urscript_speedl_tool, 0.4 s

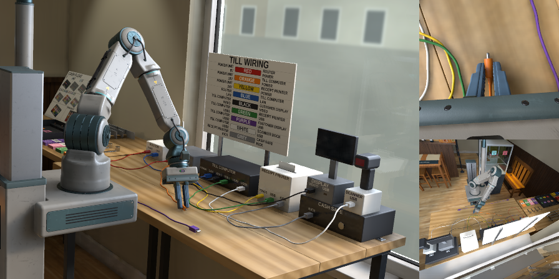R -43 575 1794, 19 88 -43, -92 0 -40, 12. Base. Camera 1410, 1 19 98, 100 -7 0

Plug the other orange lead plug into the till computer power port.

speedl(in_tool([-0.017, -0.037, -0.119, 0.24, 0.00, -0.48]), a=5)
rq_move(255)
set_base([0.000, 0.000, 0.000])
